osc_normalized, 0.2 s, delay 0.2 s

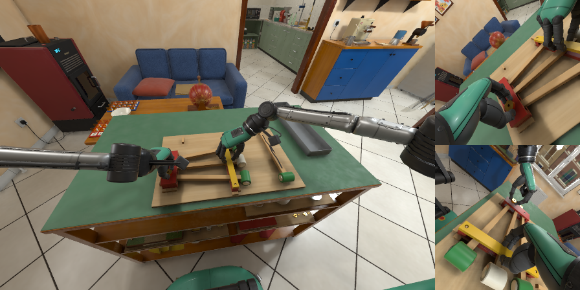R 491 -113 55, 0 5 -100, -1 100 5, 18, tips 15 31 124, 24 63 125, 6 64 125, -10 43 56, -22 42 51. L 448 106 69, 3 0 -100, -99 13 -3, 19, tips 17 -31 124, 23 -65 125, 5 -65 125, -10 -43 56, -22 -42 51. Base. Head -8 37. Camera 147 -11 483, 70 -11 -71, -14 -99 2

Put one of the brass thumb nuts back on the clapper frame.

[0.000, 0.000, 0.000, 0.000, 0.000, 0.000, 0.93, 0.000, 0.000, 0.000, 0.000, 0.000, 0.000, 0.000, 0.000, 0.000, 0.000, 0.000, 0.000, 0.000, 0.000, 0.000, -0.001, 0.002, -0.001, -0.007, 0.003, -0.290, 0.92, 0.000, 0.000, 0.000, 0.000, 0.000, 0.000, 0.000, 0.000, 0.000, 0.000, 0.000, 0.000, 0.000, 0.000, 0.000, 0.000, 0.000, 0.000, 0.000, 0.000]
